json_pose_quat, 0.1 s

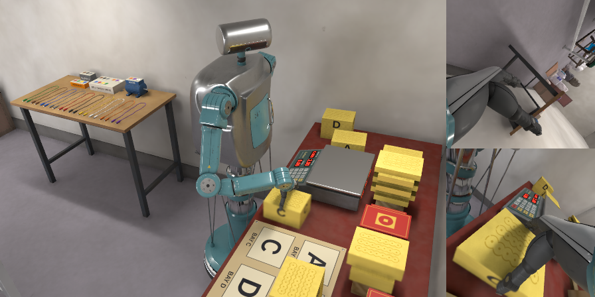R 313 -166 864, 0 1 -100, 6 100 1, 96, tips 16 -25 116, 21 117 118, 4 116 120. L -379 236 739, -92 2 39, 39 1 92, 96, tips 15 12 123, 21 -106 124, 4 -106 125. Base. Camera 692 -1350 1933, -42 73 -54, 89 46 -7
{"right": {"position": [0.313, -0.166, 0.864], "rotation": [0.002, 0.029, 1.000, 0.006], "gripper": 0.096, "thumb": [0.016, -0.025, 0.116], "index": [0.021, 0.117, 0.118], "middle": [0.004, 0.116, 0.120]}, "left": {"position": [-0.379, 0.236, 0.739], "rotation": [0.590, 0.382, -0.399, -0.589], "gripper": 0.096, "thumb": [0.015, 0.012, 0.123], "index": [0.021, -0.106, 0.124], "middle": [0.004, -0.106, 0.125]}, "base": [0.000, 0.000, 0.000]}

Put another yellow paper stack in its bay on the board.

{"right": {"position": [0.312, -0.171, 0.866], "rotation": [0.002, 0.029, 0.999, 0.039], "thumb": [0.016, -0.003, 0.123], "index": [0.020, 0.098, 0.125], "middle": [0.004, 0.108, 0.122]}, "left": {"position": [-0.379, 0.236, 0.740]}}
